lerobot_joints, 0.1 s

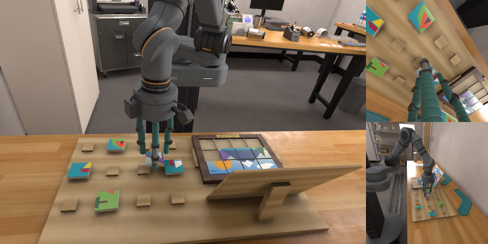R joints -38 72 32 109 -12 45 45, 477 -107 65, 0 0 -100, -100 3 0, 59. Torso joints 736. Base. Camera 931 -130 483, -81 16 -56, 14 99 8
{"j1.pos": -37.7, "j2.pos": 72.5, "j3.pos": 31.7, "j4.pos": 109.1, "j5.pos": -11.7, "j6.pos": 45.3, "j7.pos": 44.9, "grip.pos": 46, "t1.pos": 735.7, "forward.pos": 0.0, "left.pos": 0.0, "turn_left.pos": 0.0}

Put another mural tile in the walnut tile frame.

{"j1.pos": -43.2, "j2.pos": 72.8, "j3.pos": 28.4, "j4.pos": 113.7, "j5.pos": -11.8, "j6.pos": 44.3, "j7.pos": 50.3, "grip.pos": 37, "t1.pos": 735.7, "forward.pos": 0.0, "left.pos": 0.0, "turn_left.pos": 0.0}
